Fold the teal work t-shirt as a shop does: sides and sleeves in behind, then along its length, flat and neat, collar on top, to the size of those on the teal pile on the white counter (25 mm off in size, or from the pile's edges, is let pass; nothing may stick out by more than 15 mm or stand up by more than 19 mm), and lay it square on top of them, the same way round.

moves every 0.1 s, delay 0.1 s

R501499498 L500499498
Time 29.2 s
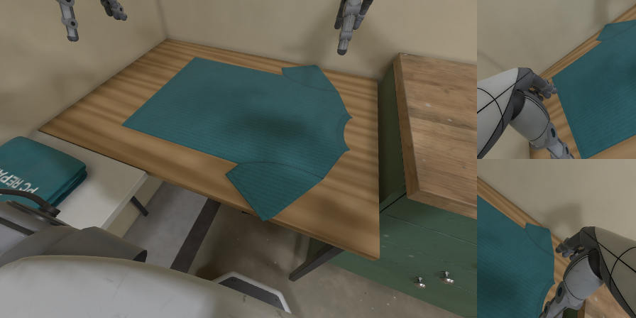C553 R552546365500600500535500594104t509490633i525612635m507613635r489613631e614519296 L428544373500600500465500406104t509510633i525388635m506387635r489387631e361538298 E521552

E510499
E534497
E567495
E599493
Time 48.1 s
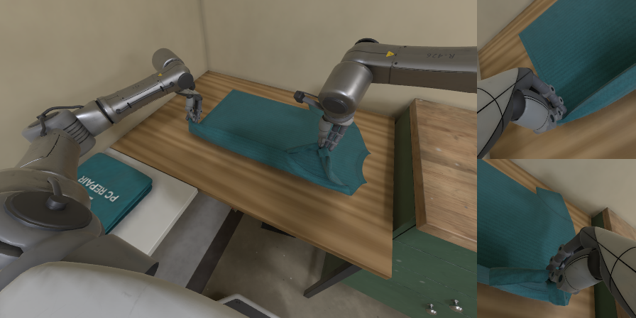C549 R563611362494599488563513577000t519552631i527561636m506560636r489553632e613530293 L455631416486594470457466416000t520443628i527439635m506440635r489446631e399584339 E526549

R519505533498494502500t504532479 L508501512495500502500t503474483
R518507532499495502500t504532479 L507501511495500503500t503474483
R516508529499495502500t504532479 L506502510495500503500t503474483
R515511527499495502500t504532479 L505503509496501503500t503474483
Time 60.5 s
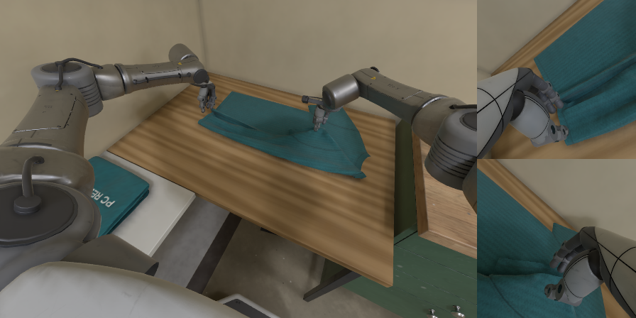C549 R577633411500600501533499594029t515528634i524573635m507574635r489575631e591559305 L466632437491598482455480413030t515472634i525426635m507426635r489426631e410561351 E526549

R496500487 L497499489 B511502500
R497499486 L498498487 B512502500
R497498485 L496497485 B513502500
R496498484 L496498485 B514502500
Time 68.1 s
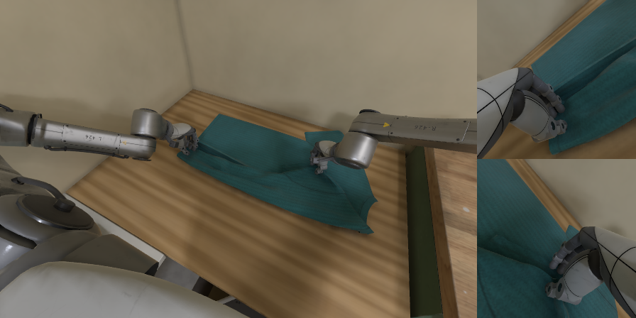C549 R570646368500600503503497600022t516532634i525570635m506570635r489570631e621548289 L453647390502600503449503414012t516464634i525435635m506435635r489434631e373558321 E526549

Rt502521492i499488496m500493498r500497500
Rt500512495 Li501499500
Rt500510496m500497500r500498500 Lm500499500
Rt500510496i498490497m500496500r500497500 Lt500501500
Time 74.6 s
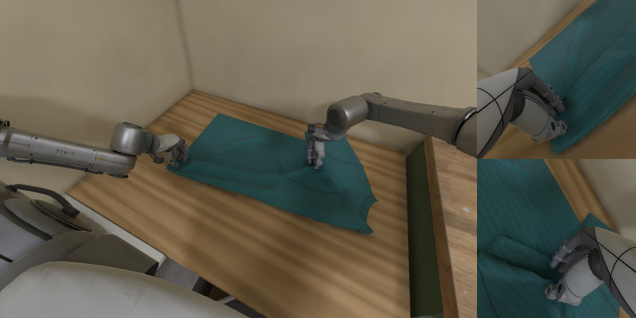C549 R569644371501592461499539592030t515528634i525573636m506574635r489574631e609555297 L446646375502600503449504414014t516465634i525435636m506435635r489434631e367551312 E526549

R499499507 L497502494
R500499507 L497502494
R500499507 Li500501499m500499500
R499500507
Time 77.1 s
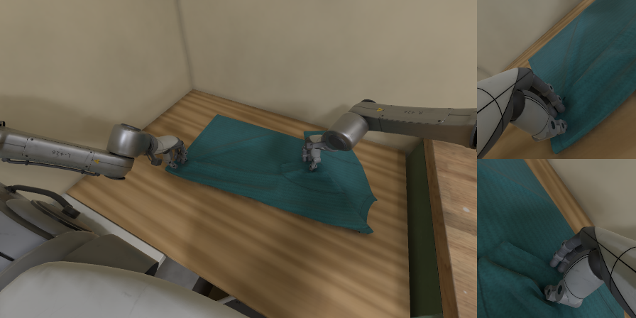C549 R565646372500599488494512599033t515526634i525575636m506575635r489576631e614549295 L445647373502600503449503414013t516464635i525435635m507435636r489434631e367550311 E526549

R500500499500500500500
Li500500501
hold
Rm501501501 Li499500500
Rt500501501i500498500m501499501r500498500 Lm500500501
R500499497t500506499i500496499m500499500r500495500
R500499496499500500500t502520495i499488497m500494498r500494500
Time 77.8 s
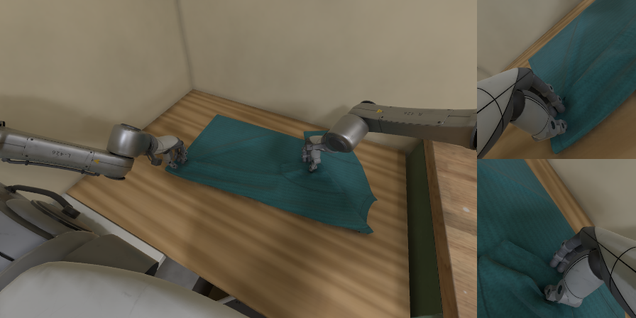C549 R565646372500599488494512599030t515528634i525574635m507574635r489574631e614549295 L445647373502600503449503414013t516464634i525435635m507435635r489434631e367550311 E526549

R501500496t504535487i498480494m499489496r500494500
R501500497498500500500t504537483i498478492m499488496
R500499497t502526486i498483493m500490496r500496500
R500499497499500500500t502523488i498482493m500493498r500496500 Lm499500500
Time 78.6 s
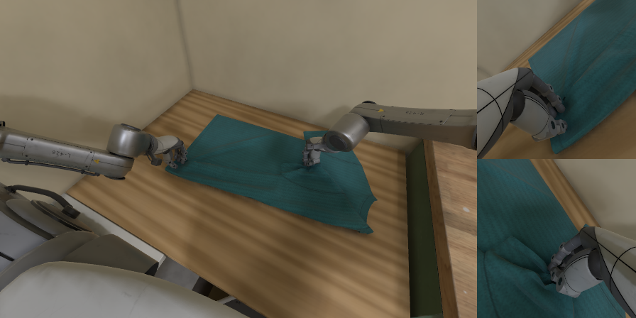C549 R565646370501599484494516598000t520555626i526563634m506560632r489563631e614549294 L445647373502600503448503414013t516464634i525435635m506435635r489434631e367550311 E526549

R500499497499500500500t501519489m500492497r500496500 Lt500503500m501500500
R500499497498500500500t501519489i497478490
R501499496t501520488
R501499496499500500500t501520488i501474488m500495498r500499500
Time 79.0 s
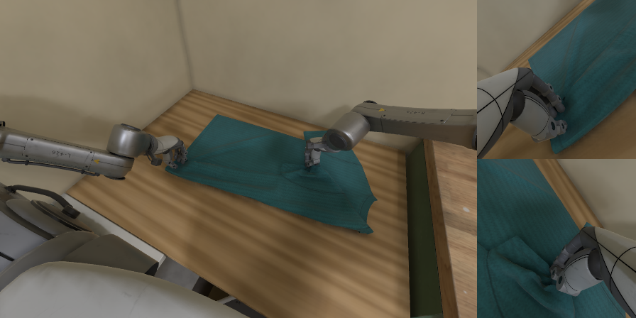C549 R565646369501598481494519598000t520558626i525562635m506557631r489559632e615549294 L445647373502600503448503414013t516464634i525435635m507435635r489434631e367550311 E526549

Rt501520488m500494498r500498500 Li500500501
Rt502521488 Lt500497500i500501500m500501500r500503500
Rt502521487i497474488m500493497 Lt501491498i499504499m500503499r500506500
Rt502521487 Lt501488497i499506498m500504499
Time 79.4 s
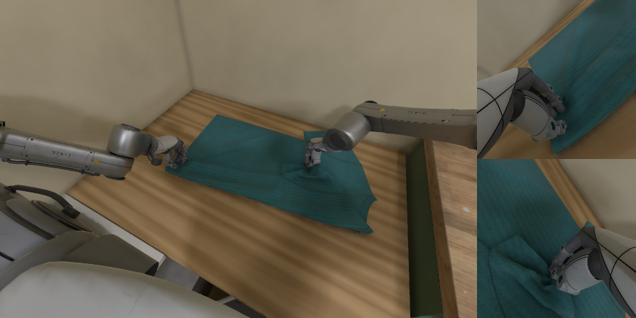C549 R565646368501598480494520598000t520558627i524563635m506557632r489557632e615549294 L445647373502600503448503414010t517462634i525436635m507436635r489437631e367550311 E526549

Rt502521487i497473488r500499500 Lt500492498i500505499r500504500
Rt502522487 Lt499499500i500502500m500501500
Rt502522486m499492497 Lt499503501r500502500
Rt502522486i495472487r500499500 Lt499503501r500502500
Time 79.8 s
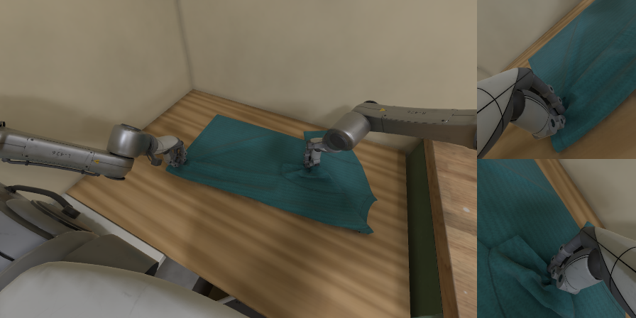C549 R565646368501598480494520598000t520559627i525563636m506556632r489556632e615549294 L445647373502600503449503414002t518456633i524439635m507439634r489441631e367550311 E526549

Rt502522486 Lt499503501i501500500
Rt502522486m500497499r500498500
Rt502523485i494471486 Lm500500501
Rt502523485m500498499 Lt499502501r500501500
Rt502523485 Lt499503501
R500495498501501500500t502523485
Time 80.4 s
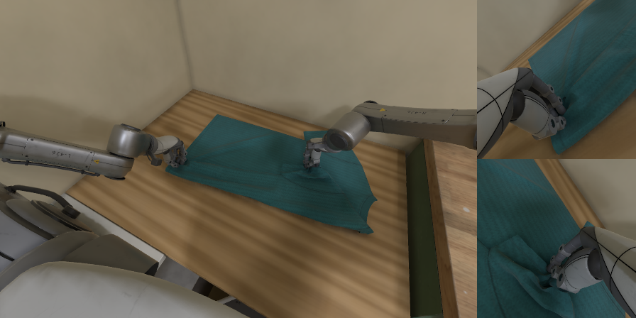C549 R565646368501598480494520598000t521559627i526563636m505548630r489554632e615549294 L445647373502600503449503414003t517458633i525439635m507439635r489442631e367550311 E526549

R500492497502501500500t502523485
R500489497502501500500t502523485
R500488497503501500500t502523485
R501486497503502500500t502523485
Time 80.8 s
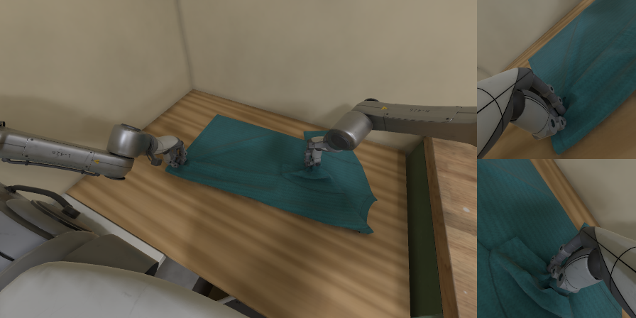C549 R565643368500599483496517598000t521559627i525563636m505548629r489554632e616546293 L445647373502600503449503414004t517459634i525439635m507439635r489443632e367550311 E526549

R501486497503502500500t502523485
R501487497503501500500t502523485
R501488497503501500500t502523485
R501490497503501500500t502523485
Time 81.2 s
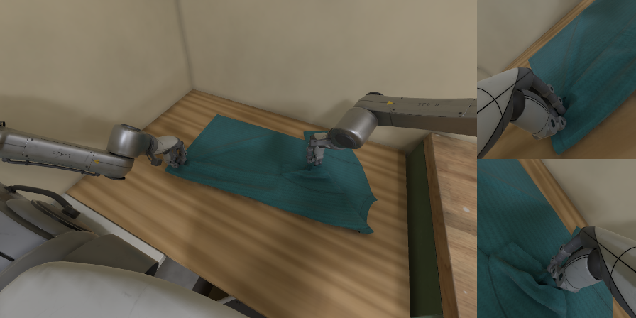C549 R565637367500599488498512599000t521559627i525563636m505548629r489554632e618541291 L445647373502600503449503414004t517459634i525439635m507439635r489443632e367550311 E526549

R500492497502501500500t502523485
Rt502523484
R500498499t504518488i495473488m501501501r500501500
Rt503511492i496477491m501503502
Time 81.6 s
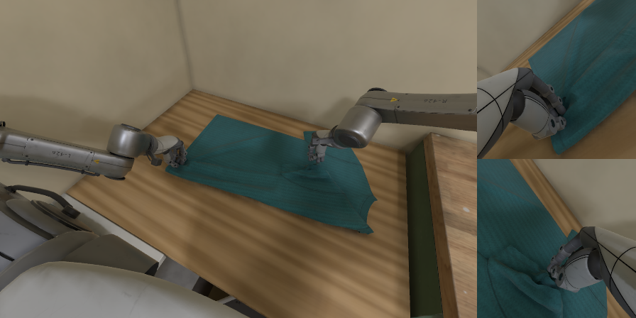C549 R565635367500600490499510600000t521559628i525564636m505548629r489554632e618539291 L445647373502600503449503414004t517459634i525439635m507439635r489443632e367550311 E526549

Rt501504497i497482494m501505503
Rt500500498i497486496m500506503r500502500
R502499498t497486503i499501500m501517505r499511501
R504500498t494464505i500522502m501529505r500523501
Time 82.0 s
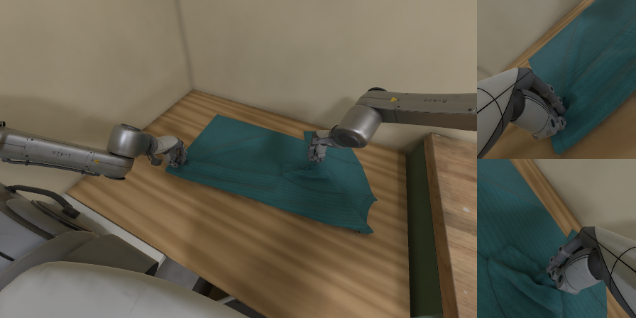C549 R565635367500600490499510600000t520556628i527561636m506550631r489555632e618539291 L445647373502600503449503414004t517459634i525439635m507439635r489443632e367550311 E526549

R506501498502499500500t492454504i501529502m500537503r500533500
R508502498504497500500i500526500
R509503497505497500500i499515498r500515499
R508504497505497500500t499495500i498506498
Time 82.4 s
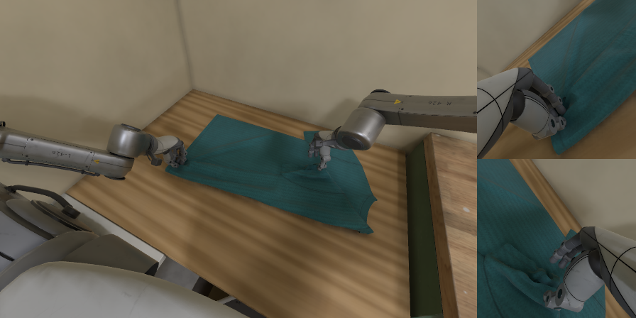C549 R568635367500600494496506600063t512510632i527589638m506590636r489589632e621540289 L445647373502600503449503414004t517459634i525439635m507439635r489443632e367550311 E526549

R504506498m500501500
R501508499
R500511499t500501501
R500512498
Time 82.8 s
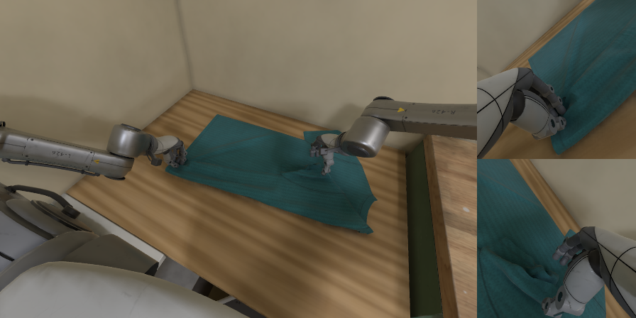C549 R570639367500600497494503600068t512508633i525593636m506592635r489592632e622542288 L445647373502600503449503414004t517459634i525439635m507439635r489443632e367550311 E526549

R500513498t500501501i500499499e497508503
R500512499e496508504
R500511499t500501500e496508504
R501508499
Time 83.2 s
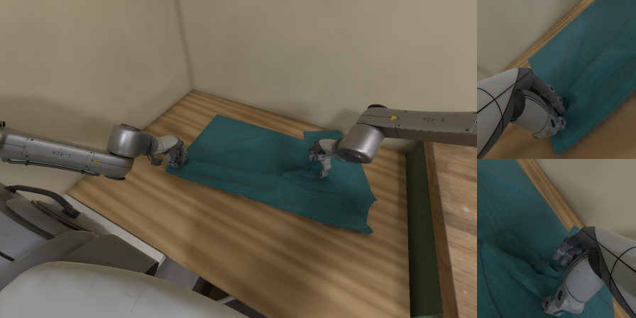C549 R570644367500600497494503600067t512509634i525592636m506592635r489592632e621545289 L445647373502600503449503414004t517459634i525439635m507439635r489443632e367550311 E526549

R501504499
hold
hold
hold
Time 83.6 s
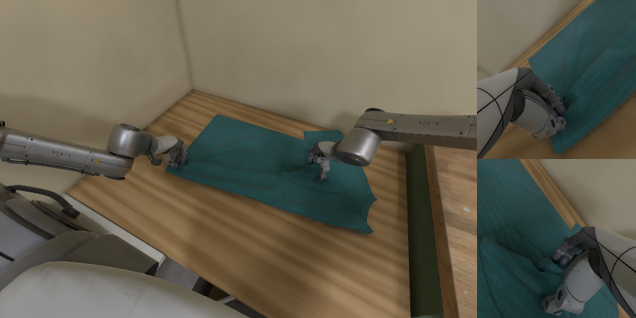C549 R570646367500600497494503600066t512510634i525592635m506592635r489592632e620546290 L445647373502600503449503414004t517459634i525439635m507439635r489443632e367550311 E526549

hold
R500499498t500501500i500499500r500497500
R500499497t500507500i500496500m500498500r500494500
R500499497t501513500i499493500m500496500
R500499497t501516499i499491500m500495499r500496500
R500499497t501514498i499491499m500494499r500496500
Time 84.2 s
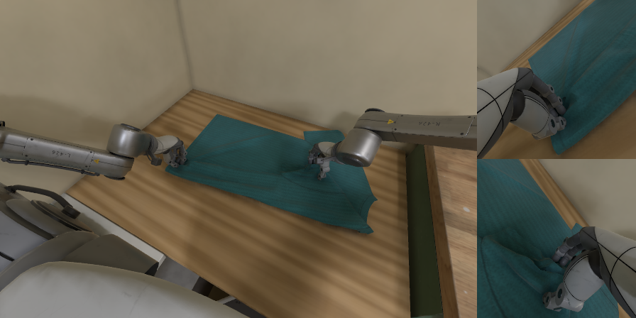C549 R570646366500600497494503600049t514521634i524585635m506588635r489586632e621546289 L445647373502600503449503414004t517459634i525439635m507439635r489443632e367550311 E526549

R501499497t500511498i500492499m500493499r500494500
R501499497t500508498i500493499m500492499r500493500
R500500497t500506499i500494500m500493500r500493500
R500500497t499506500i500495500m500494500r500494500
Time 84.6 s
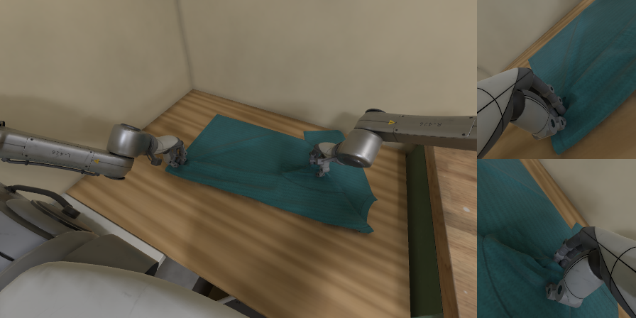C549 R570646365500600497494503600031t516532632i524577634m506580634r489580632e621546289 L445647373502600503449503414004t517459634i525439635m507439635r489443632e367550311 E526549

R500499497t499505500i500496500m500496500r500495500
R501499497t499505499i500495499m500496500r500495500
R501499497t499505499i500495499m500496500r500495500
R500500497t499505499m500496500
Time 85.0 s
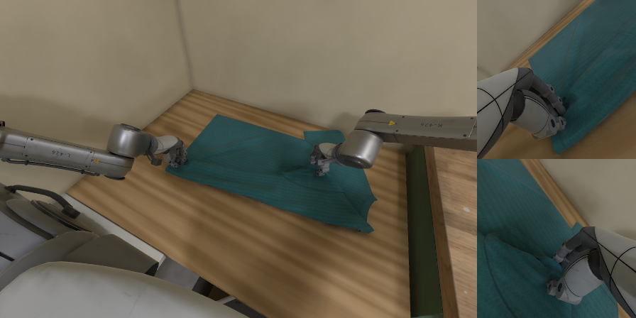C549 R570646365500600497494503600019t517537632i524571634m506574634r489573632e621546289 L445647373502600503449503414004t517459634i525439635m507439635r489443632e367550311 E526549

R500499497t499504499i500497500m500496500r500497500
R500499497t499504499i500497500m500497500r500497500
R500499497t499504499i500496500m500497500
R500500497t499504500m500497500r500497500
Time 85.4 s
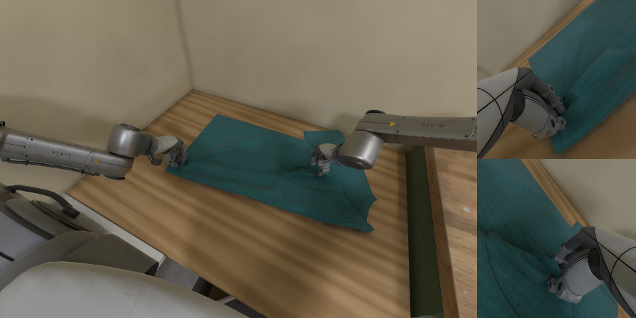C549 R570646364500600497494503600012t517540631i524567634m506570634r489569632e622546288 L445647373502600503449503414004t517459634i525439635m507439635r489443632e367550311 E526549

R500499497t499504499i500497499
R500499497t499504499i500497499m500497499r500497500
R500499497t499504499i500496499m500497499
R501500497t499504499
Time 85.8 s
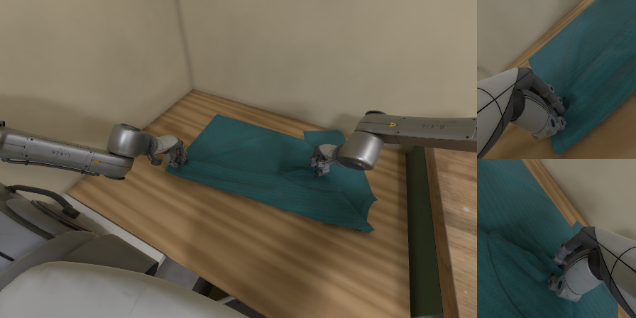C549 R570646363500600497494503600007t518543631i524565634m506567634r489565632e622546288 L445647373502600503449503414004t517459634i525439635m507439635r489443632e367550311 E526549

R501500497t499504499r500499500
R500499497t499504499m500498500r500498500
R500499497t499504499i499497500
Rt499505499i499496500
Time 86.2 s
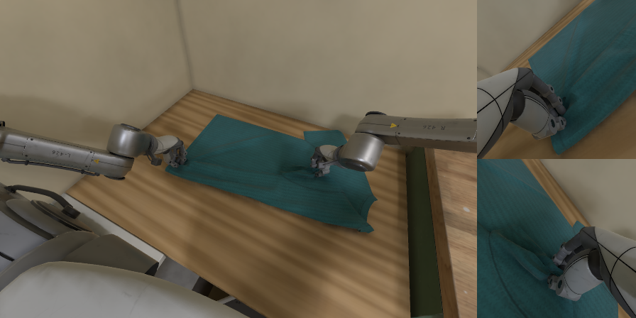C549 R570646362500600497494503600006t518543631i524564634m506566634r489563632e623545288 L445647373502600503449503414004t517459634i525439635m507439635r489443632e367550311 E526549

Rt500505498m500497499
Rt500506498i500495498r500499500
Rt500506498i500495498m500497499r500498500
Rt500506498
Rt500506499
Rt500506498
Rt500506498
Rt500506498i499495499m500497500
Rt500506498
Rt500506498
R500496498t500507498m500496499r500499500
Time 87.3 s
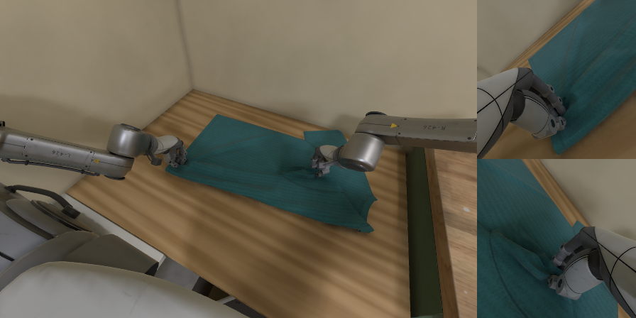C549 R570646362500600497494503600004t518543632i524563635m506565635r489561632e623546288 L445647373502600503449503414004t517459634i525439635m507439635r489443632e367550311 E526549

R501492497500501500500t500508497i499494498
R501488497501501500500t500508497
R501486497501501500500t500508497r500499499
R500486497501502501500t500508497
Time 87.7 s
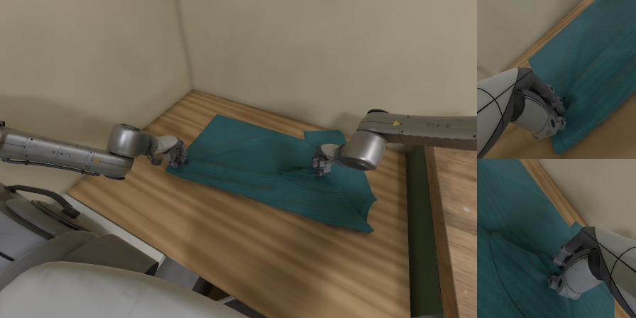C549 R570643362500600498495502600004t518543632i524563635m506564635r489560632e624543286 L445647373502600503449503414004t517459634i525439635m507439635r489443632e367550311 E526549

R500485497501502501500t500508497
R501485496501502500500t500508497
R501486496t500508497
R500489497501501500500t500508497
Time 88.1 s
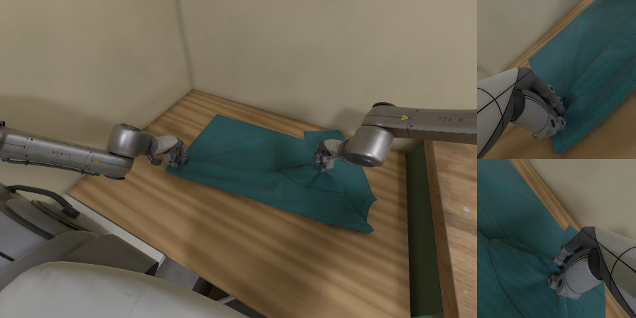C549 R570637361500600499498501600004t518543632i524563635m506564635r489560631e625540285 L445647373502600503449503414004t517459634i525439635m507439635r489443632e367550311 E526549

R500491498t500508497
R501494498t500508497
Rt500508497
Rt500508497
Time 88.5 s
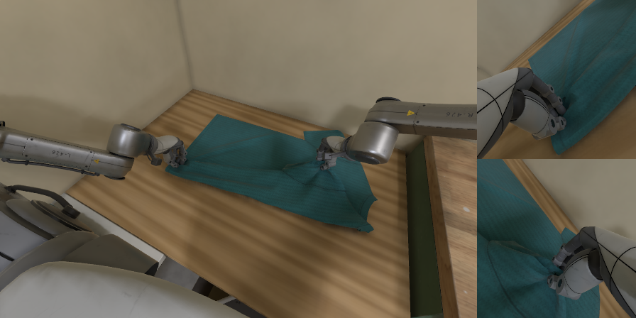C549 R570633360500600500499500600004t518543632i524563635m506564635r489560631e626537284 L445647373502600503449503414004t517459634i525439635m507439635r489443632e367550311 E526549

Rt500508497
Rt500508497
Rt500508497
Rt500508497
Rt500508497
R500497498t500508497
R499491495500501500500t500508497
R498486492t500508497
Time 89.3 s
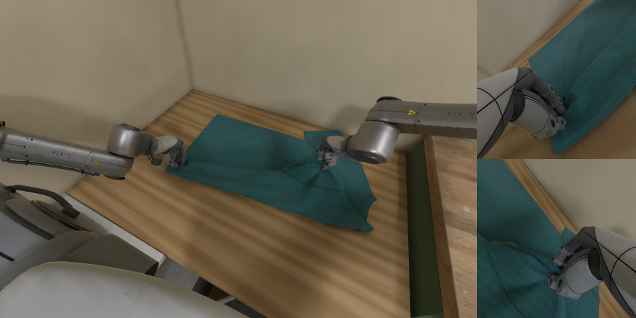C549 R570632359500600500499500600004t518543632i524563635m506564635r489560631e626536283 L445647373502600503449503414004t517459634i525439635m507439635r489443632e367550311 E526549

R497483489500501500500t500508497
R496482488500501500500t500508497
R496482487500502500500t500508497
R495482486t500508497
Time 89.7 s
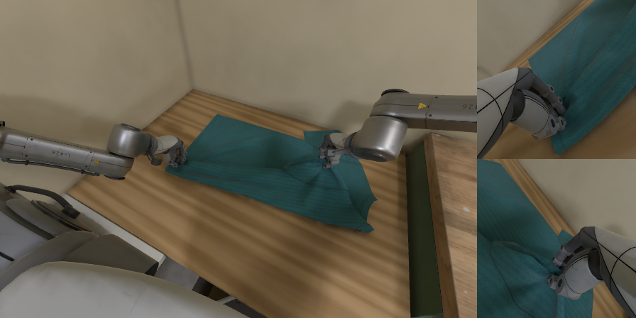C549 R569626356500600500501500600004t518543632i524563635m506564635r489560631e627533281 L445647373502600503449503414004t517459634i525439635m507439635r489443632e367550311 E526549

R495482485500502500500t500508497
R495483483t500508497
R494484481500502500500t500508497
R493484479500502500500t500508497
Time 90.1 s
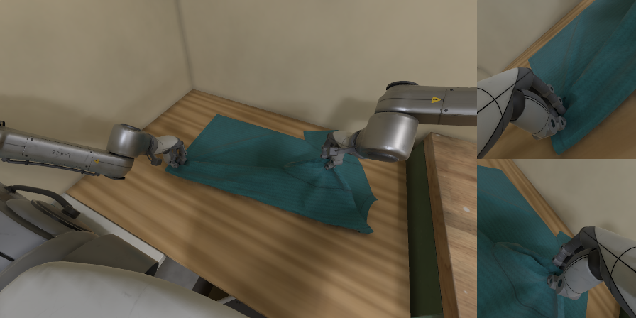C549 R567619349500600501504499600004t518543632i524563635m506564635r489560631e628528278 L445647373502600503449503414004t517459634i525439635m507439635r489443632e367550311 E526549

R492486477500503499500t500508497
R491486474501503499500t500508497
R490486472501503499500t500508497e500488496
R490488471501503499500t500508497e498489498
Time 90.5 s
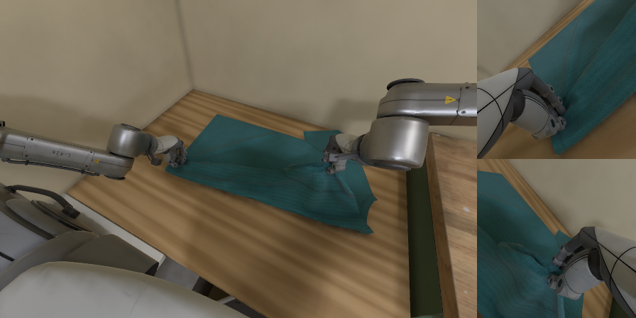C549 R562612338501600502508498600004t518543632i524563635m506564635r489560631e629522275 L445647373502600503449503414004t517459634i525439635m507439635r489443632e367550311 E526549

R490490471501503499500t500508497e498490499
R490492470501503500500t500508497e497494500
R490495470501504500500t500508497e496496503
R490499472501504499500t500508497
